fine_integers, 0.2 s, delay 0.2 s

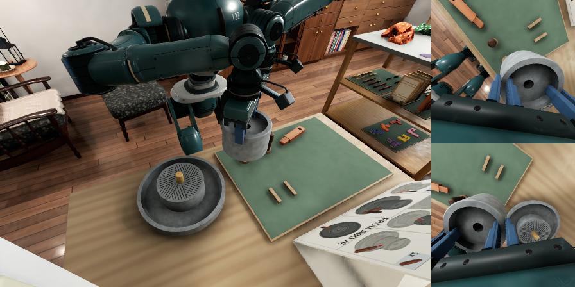R 475 -116 202, -1 3 -100, 68 -73 -3, 12. L 397 -30 202, 1 -1 -100, 68 -73 2, 12. Base. Camera 777 -323 535, -65 30 -70, 43 90 -2
47504,-11613,20243,-28957,-11360,24,1195,39681,-3049,20206,29109,11393,78,1154,0,0,0

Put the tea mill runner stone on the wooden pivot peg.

47480,-11742,21150,-28800,-11384,90,47,39660,-2888,20736,29019,11469,244,0,131,-6495,-5
